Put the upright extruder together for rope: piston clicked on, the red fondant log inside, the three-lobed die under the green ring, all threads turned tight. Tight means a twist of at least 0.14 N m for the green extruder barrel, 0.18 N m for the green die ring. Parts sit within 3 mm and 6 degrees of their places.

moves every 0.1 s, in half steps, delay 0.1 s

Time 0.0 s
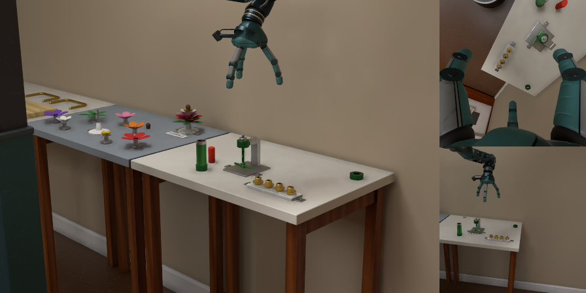C516 R521590713500600500566500575148t500416653i573542653m427542653e472512710

hold
B500500497
B500500491
B500500481
B500500471
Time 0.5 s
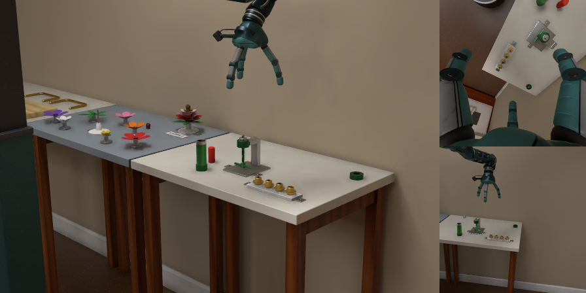C516 R521590709500600500568500573148t500416653i573542653m427542653e472512708

R501500496 B500500462
B500500453
B500500446
R500500498 B500500439
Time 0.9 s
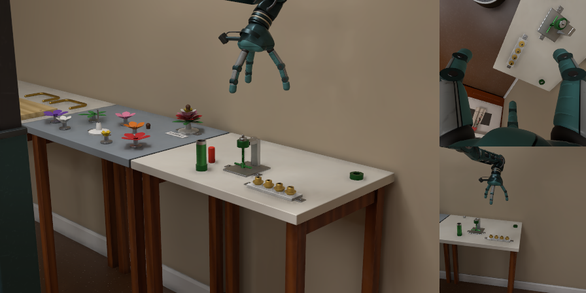C516 R525590689500600500577500563148t500416653i573542653m427542653e476512694

B500500433
B500500427
B500500423
R500500498 B500500420
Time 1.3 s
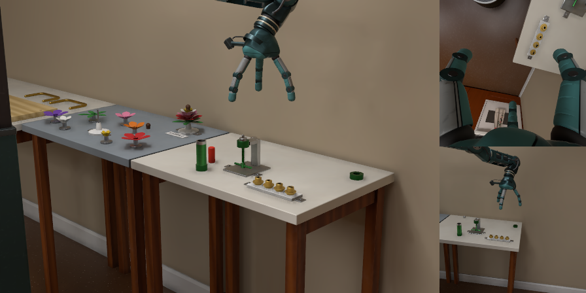C516 R525590658500600500589500546148t500416653i573542653m427542653e478512673

B500500418
B500500416
B500500416
B500500418
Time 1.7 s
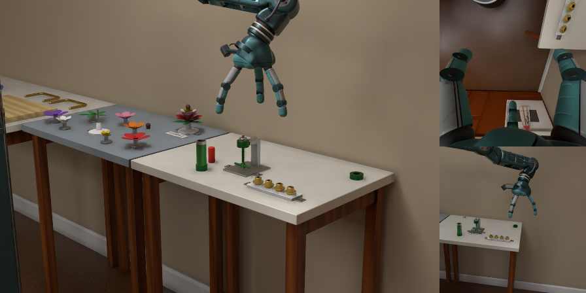C516 R517590621500600500597500523148t500416653i573542653m427542653e475512648

B500500421
B500500425
B500500429
B500500434
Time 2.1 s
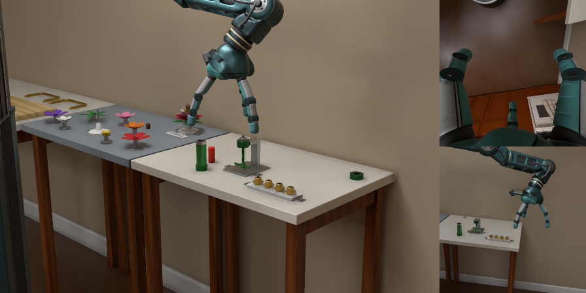C516 R502590591500600500600500500148t500416653i573542653m427542653e467512626

B500500440
B500500448
B500500456
R502498502 B500500465
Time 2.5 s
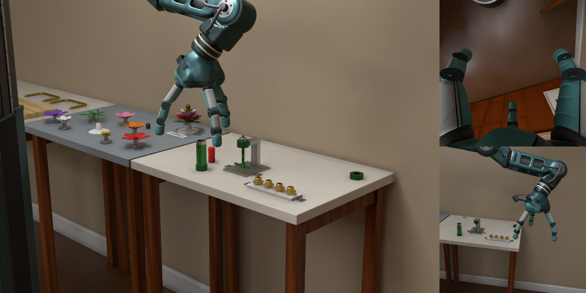C516 R487590572500600500599500484148t500416653i573542653m427542653e458512612

R501500504 B500500474
R501500504 B500500484
R501500504 B500500493
B502500504
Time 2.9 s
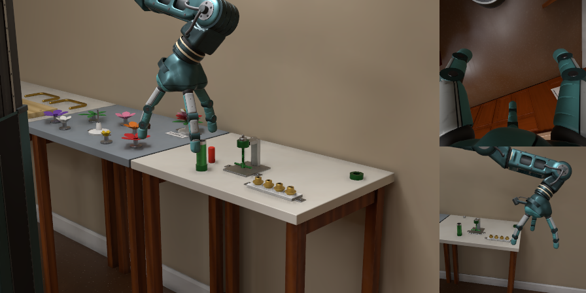C516 R481590567500600500598500479148t500416653i573542653m427542653e455511608

B507500515
R502500500 B513500528
R506502501 B518501540
B522501551
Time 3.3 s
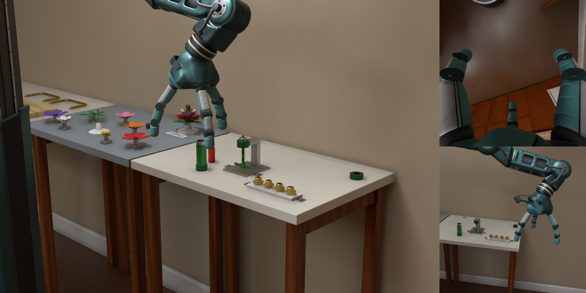C516 R493589574500600500599500486148t500416653i573542653m427542653e464511613

R508502503 B527501559
B530502566
R501498504 B533502574
B535503576
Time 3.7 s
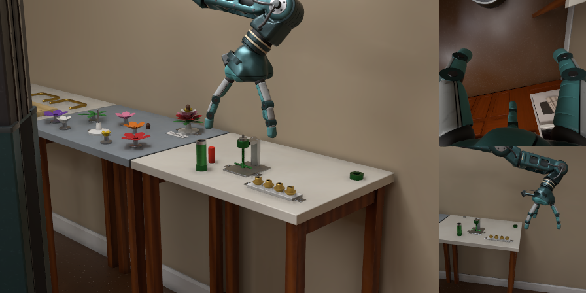C516 R523590597500600500600500505148t500416653i573542653m427542653e487512630

B536503578
B536503578
B536503577
B534503574
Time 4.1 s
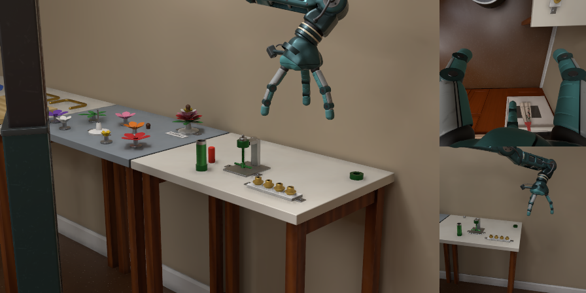C516 R552590632500600500596500529148t500416653i573542653m427542653e509511656

B531502569
B528502561
B525502553
B521501545
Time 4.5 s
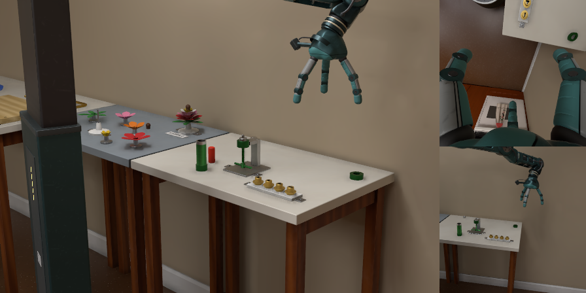C516 R569590665500600500589500546148t500416653i573542653m427542653e522511680

R499500496 B515501533
B510501522
B505501511
R497498493
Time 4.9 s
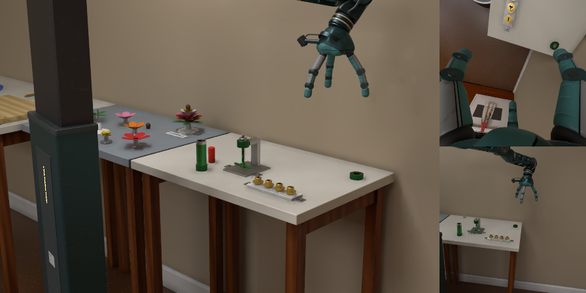C516 R574590678500600500585500552148t500416653i573542653m427542653e526512689

R497498495
hold
hold
hold
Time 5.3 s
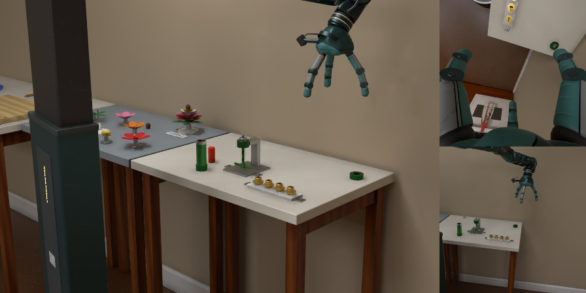C516 R573590677500600500585500552148t500416653i573542653m427542653e526511689

R510496530504488499500t500504500i496498500m504498500 B500500500
R520492557508474497500t500510500i492495500m508495500
R525486582511464493500t500512500i490494500m510494500
R524486598511458493500t500510500i491495500m509495500
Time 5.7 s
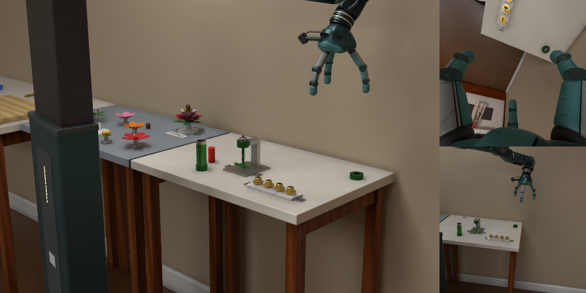C516 R577588687501600505576495565133t500425653i565537653m435537653e526511694

R523480608513454494500t500507500i491495500m509495500
R519484610513452496500t500505500i491495500m509495500
R515482595511458495500t500505500i491495500m509495500e485540548
R505486581508464497500t500506500i491495500m509495500e484544540
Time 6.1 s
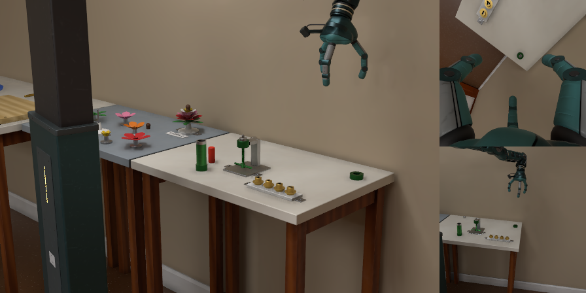C516 R581584710502599514550486585111t500434653i554531653m446531653e525515706

R502486575507466497500t500507500i490495500m510495500e486516538
R500482587509460495500t500508500i490494500m510494500
R495480604509452495500t500508500i490494500m510494500
R486478611508448497500t500508500i490494500m510494500
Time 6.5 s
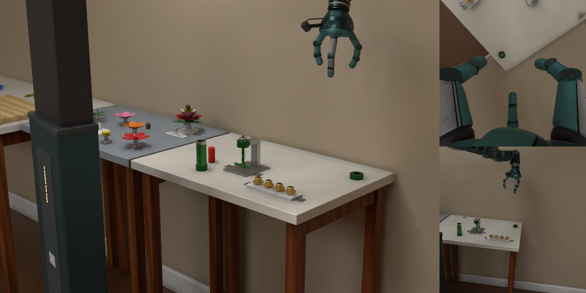C516 R581581728499598520522480595086t500443653i542524653m458524653e522517716

R482476613507448497500t500508500i490494500m510494500
R476476610507448495500t500509500i489494500m511494500
R471476607507446495500t500512500i489494500m511494500
R463476602505446497500t500512500i494496500m507496500
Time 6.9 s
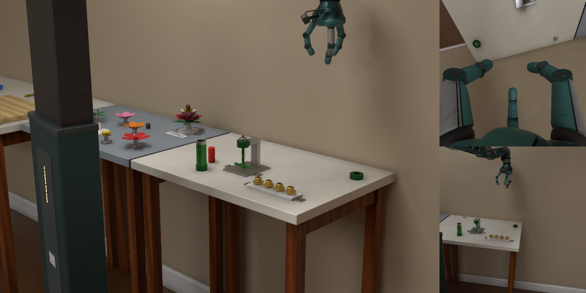C516 R576576752493597523483476596060t500455653i530517653m470517653e517519728

R459474601503446494500t500513500i495497500m505497500
R455474603503444494500t500513500i496498500m504498500
R450476600503444494500t500506498i491495497m509495497
R444474597501444494500t500519492i474485487m526485487
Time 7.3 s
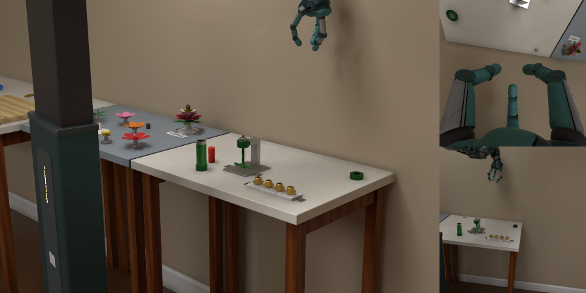C516 R566570774488597521446476580039t500470653i523513652m477513652e510520739

R438476592499442492500t500503499i497498499m503498499
R435474590499440492500t500511497i491495495m509495495
R431476585497442492500t500493504i514508506m486508506
R428476583497442490500
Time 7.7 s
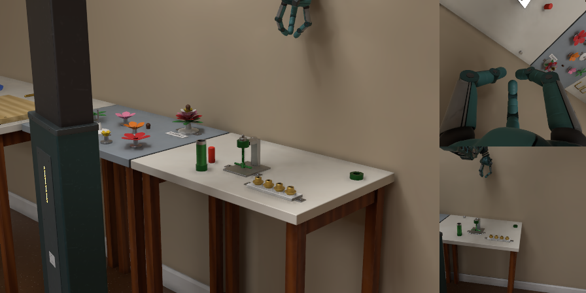C516 R553565793486598514415481550016t500480649i513507648m488507648e500523750

R426476578495442489500t500493503
R423478574496442487500
R422480568496444487500
R423484562494446485500
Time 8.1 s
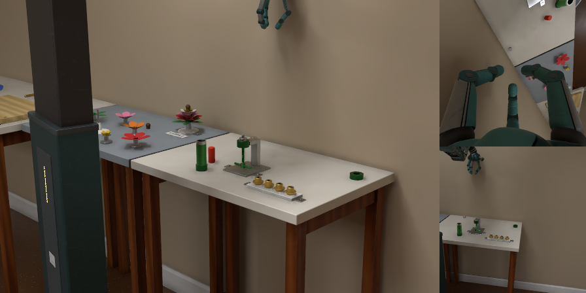C516 R537560809491599505401491510037t500473652i523513652m477513652e489527758

R427488556494450485500
R442502542495460489500
R460510527499472494500
R480510511501486496500
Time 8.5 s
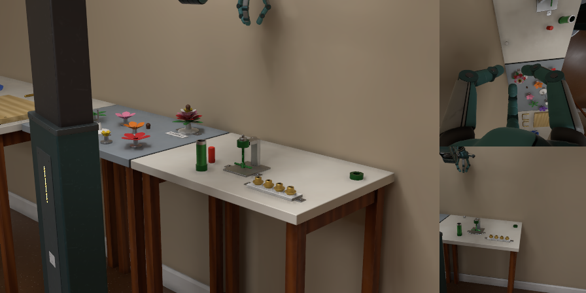C516 R524560818499600500402499480038t500473653i523513652m477513652e479531763

hold
R502500498500500500500
hold
R500500500
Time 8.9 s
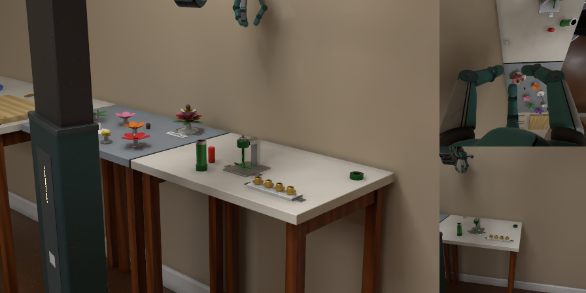C516 R524560818500600500402500478038t500473653i523513652m477513652e479532763

R498504502
R500510500e500508500
R500518500e500518500
R500526498e502526500
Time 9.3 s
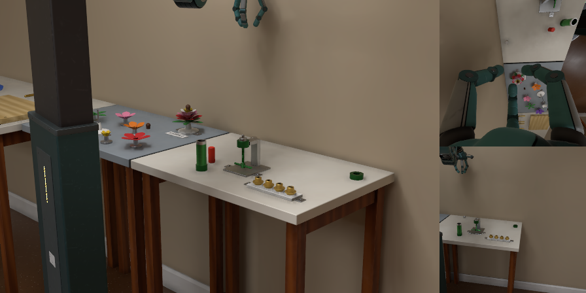C516 R524563818500600500402500479038t500473653i523513652m477513652e478534762

R500530500e500532500
R500538500e500538500
R500544500e500542500
R500548500e500544498
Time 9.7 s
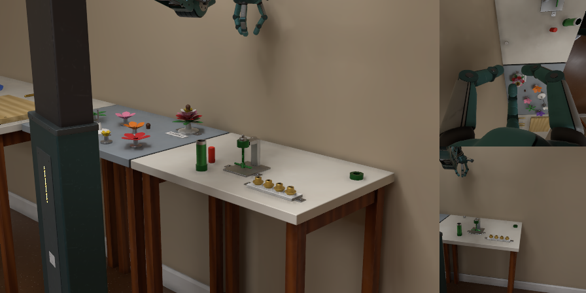C516 R524571818500600500402500479038t500473653i523513652m477513652e478542762

R500546500e500544498
R500544500e500542500
R500542500e500540500
R500538500e500538500
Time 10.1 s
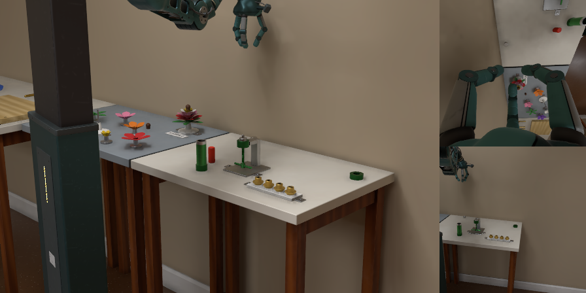C516 R524580818500600500402500479038t500473653i523513652m477513652e478551762

R500534500e502536500
R500536500e502538500
R500538500e500540500
R500542498e500542500
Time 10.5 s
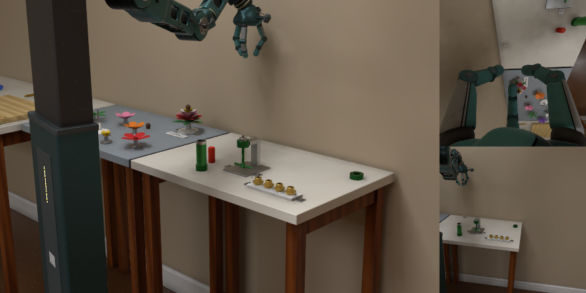C516 R524589818500600500402500479038t500473653i523513652m477513652e478559762

R500540500e500540500
R500540500e500540500
R500538500e500538500
R500536500e500536500
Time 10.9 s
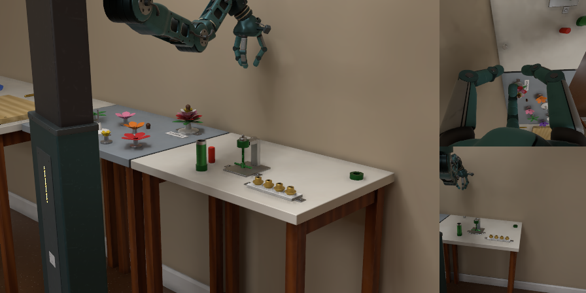C516 R524597818500600500402500479038t500473653i523513652m477513652e478568762

R500536500e500536500
R500538500e500538500
R500540500e500540500
R500538500e500540500
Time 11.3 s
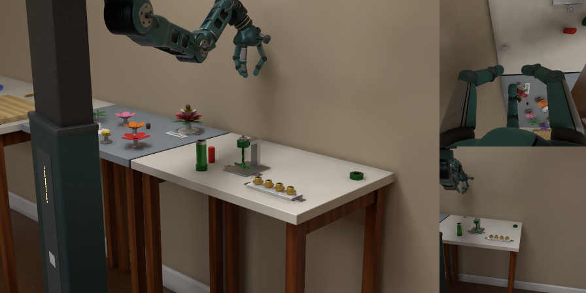C516 R524605818500600500402500479038t500473653i523513652m477513652e478576762

R500538500e500540500
R500538498e500540500
R500538498e500538500
R500536500e500536500
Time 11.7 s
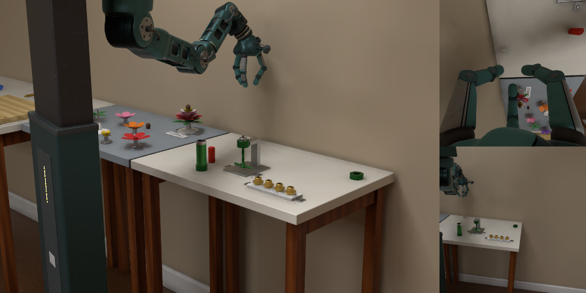C516 R524613818500600500402500479038t500473653i523513652m477513652e478585762

R500536500e500536500
R500536500e500536500
R500538500e500536500
R500538500e500536500
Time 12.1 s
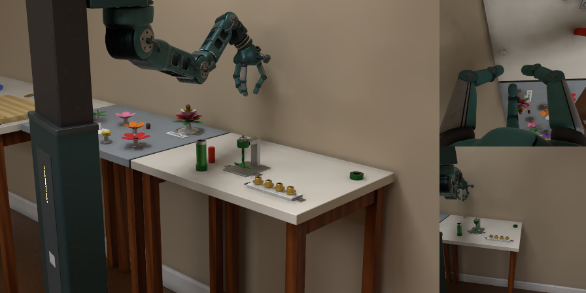C516 R524621818500600500402500479038t500473653i523513652m477513652e478592762

R500536500e500536500
R500534500e500536500
R500536500e500536500
R500534500e500536500
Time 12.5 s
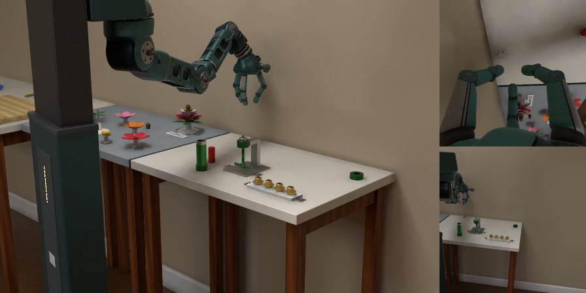C516 R524629818500600500402500479038t500473653i523513652m477513652e478600762

R500536500e502536500
R500536500e500538500
R500538500e500538500
R500538500e500540500
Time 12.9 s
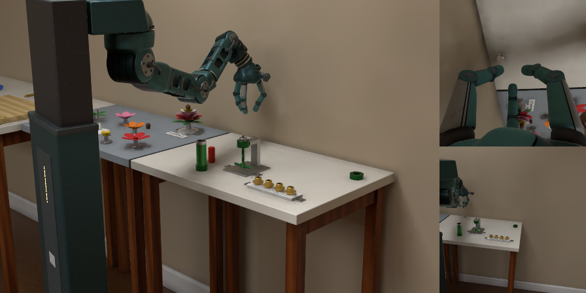C516 R524637818500600500402500479038t500473653i523513652m477513652e478608762

R500540500e500542500
R500540498e500542500
R500534498e502538500
R500528500e502532502
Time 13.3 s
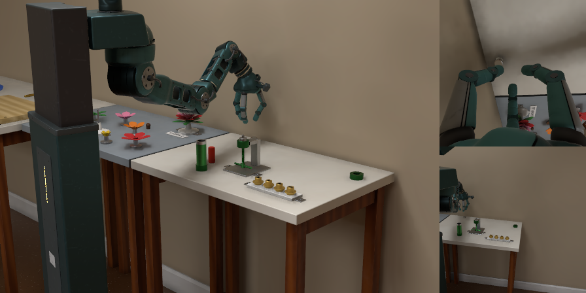C516 R524645818500600500402500479038t500473653i523513652m477513652e478616762

R500520500e502522502
R500512500e500512502
hold
hold
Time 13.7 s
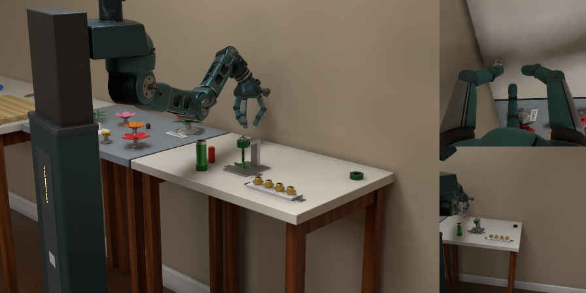C516 R524648818500600500402500479038t500473653i523513652m477513652e479620763

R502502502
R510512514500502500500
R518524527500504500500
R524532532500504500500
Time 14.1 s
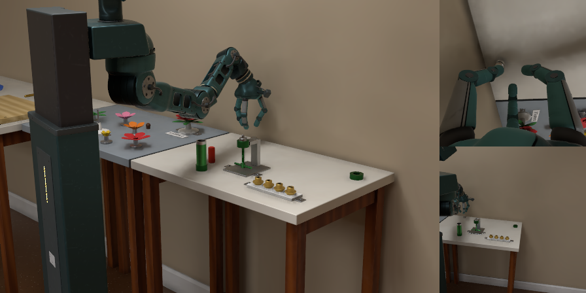C516 R526650821500600500402500480038t500473653i523513652m477513652e479616764

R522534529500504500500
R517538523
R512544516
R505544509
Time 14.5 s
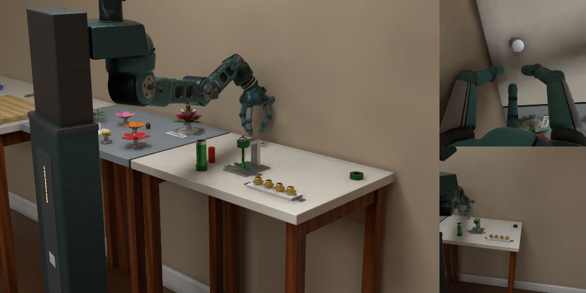C516 R529658826499600499402499482037t500474652i523513652m477513652e481607766

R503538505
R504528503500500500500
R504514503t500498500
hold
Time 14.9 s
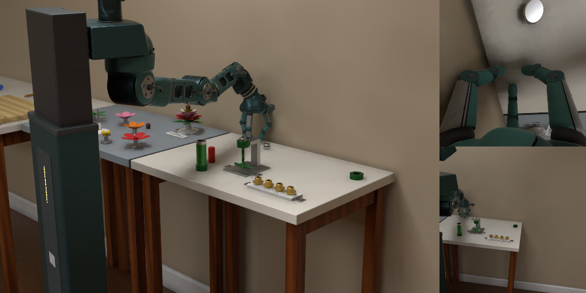C516 R530663826501600500401501483036t500475652i523513652m477513652e480608765

Rt500496500
R502502498
R500490484499504504500
R499474464497512504500t500496501
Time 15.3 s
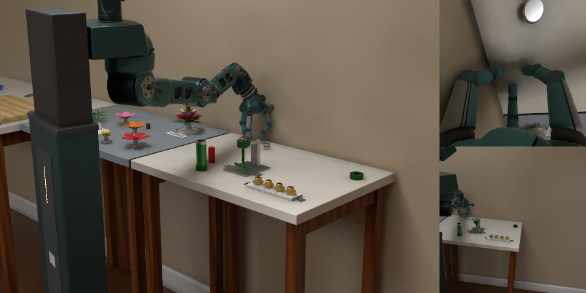C516 R530662826501600501401501485038t500472652i523513652m477513652e480612765

R496464443497524504500t500499501
R497460435500532502500t500501500
R501462437500536502500t500502500
R508466443498538502500
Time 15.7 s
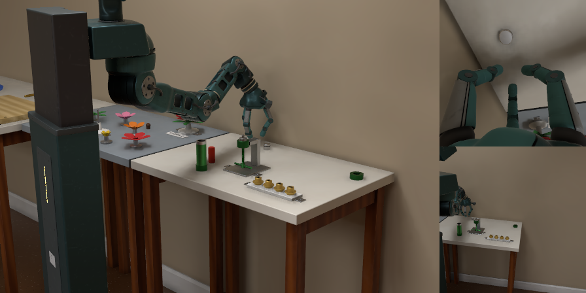C516 R529654813500600501400500505038t500472653i523513652m477513652e481621761

R519472450498538500500
R530478458498536500500
R540496473498534502500
R542518488498530502500
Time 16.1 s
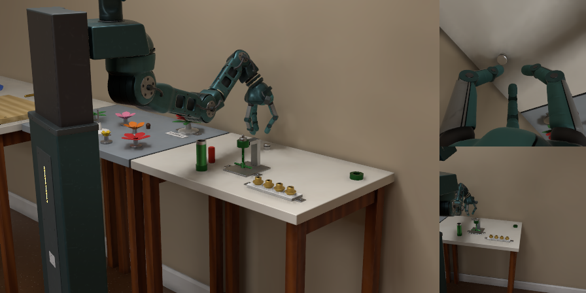C516 R535650805500600500405500532038t500473653i523513652m477513652e485618759

R533536497500524500500
R518540501500518498500
R506528501
R502512500500502500500
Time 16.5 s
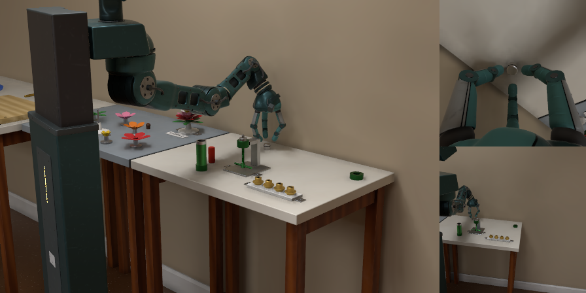C516 R540657804500600500410500544038t500473653i523513652m477513652e487615759

hold
R500500500
hold
hold
R500512500
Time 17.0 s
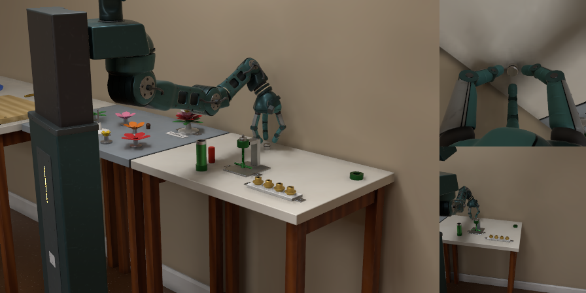C516 R540658804500600500410500544038t500473653i523513652m477513652e487615759

R500526500
R500530500
R500522500
R500512500
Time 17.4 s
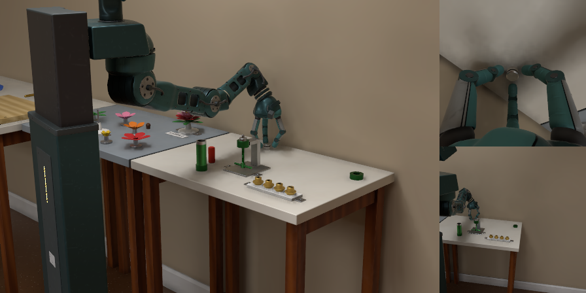C516 R540663804500600500410500544038t500473653i523513652m477513652e487616759

hold
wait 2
R500500500t500506500i496498500m504498500
R500502500
Rt500506500i496498500m504498500
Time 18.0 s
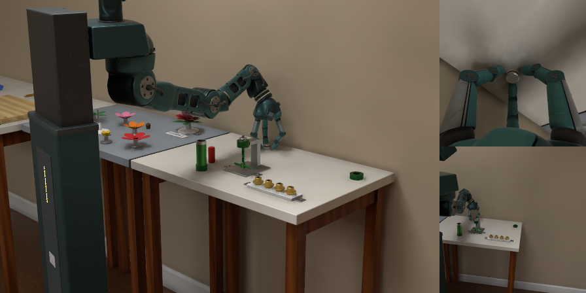C516 R540664804500600500410500544033t500476653i522513652m478513652e487617759

Rt500506500i496498500m504498500
Rt500506500i496498500m504498500
Rt500506500i496498500m504498500
Rt500506500i496497500m504497500
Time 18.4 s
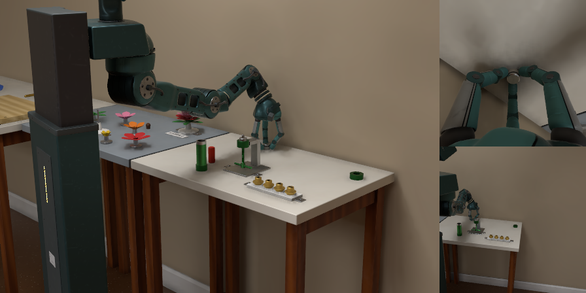C516 R540664804500600500410500544022t500483653i518510653m483510653e487617759

Rt500503499i497498499m503498499
Rt500506496i492495495m508495495
R500498500t500510494i486492492m513493492
R500490498t500511494i486492492m514492492e500492500
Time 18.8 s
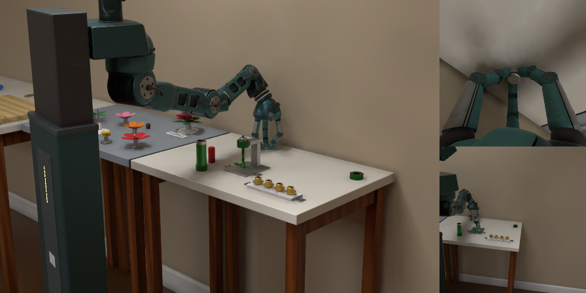C516 R540664804500600500410500544019t500485653i517510652m484509652e487617759

R500480498e500480500
R500472500e500470500
R500466500e500466500
R500458500i486492493e500462500
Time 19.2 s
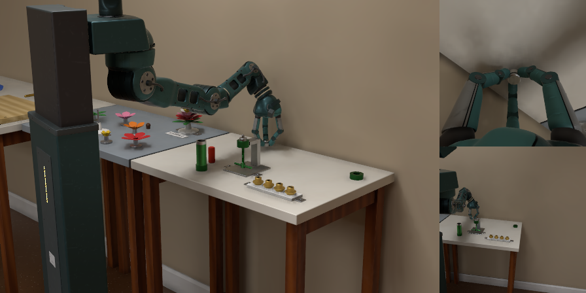C516 R540659804500600500410500544018t500485652i516509652m484509652e487611759

R500450500e500456500
R500448500e500454500
R500454500e500456500
R500458500e500458500
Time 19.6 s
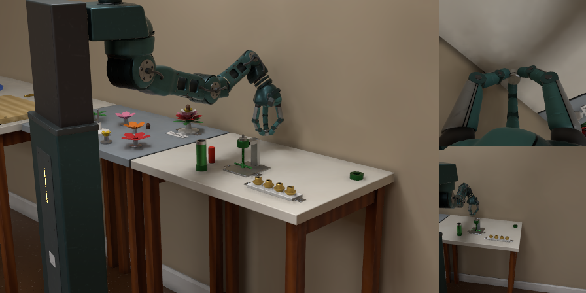C516 R540649804500600500410500544018t500485652i516509652m484509652e487602759

R500462500e500460500
R500460500e500462500
R500462500e500464500
R500466500e500466500
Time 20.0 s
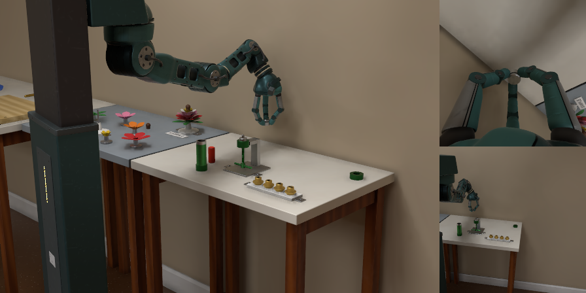C516 R540640804500600500410500544018t500485652i516509652m484509652e487594759

R500466498e500466500
R500464498m513493494e500464500
R500462500e500462500
R500466500e500464500
